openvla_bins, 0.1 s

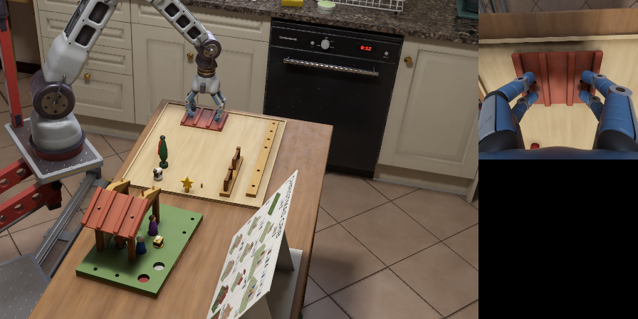R -116 -160 2306, -6 81 58, 98 17 -14, 71, tips 18 -44 147, 18 43 146, -18 43 146, -18 -43 146. Base. Camera 1253, 5 -81 -58

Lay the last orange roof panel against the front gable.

128 130 130 128 128 128 145 128 128 128 128 128 128 128 128 128 128 128 128 128 128 128
